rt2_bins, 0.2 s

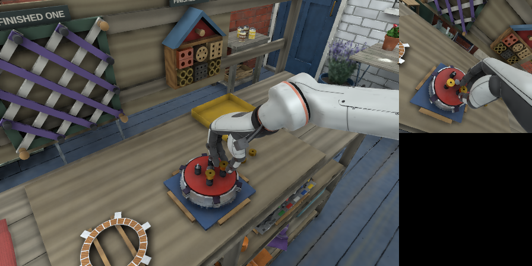R 547 28 130, -1 0 -100, 100 -5 -1, 15, tips 21 49 176, 34 88 178, 8 83 177, -14 58 81, -31 59 73. Base. Camera 238 390 614, 59 -51 -63, -63 -77 3

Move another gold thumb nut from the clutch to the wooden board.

0 128 128 128 128 128 161 255 128 128 128 128 127 127 128 128 128 128 129 127 128 129 128 128 128 128
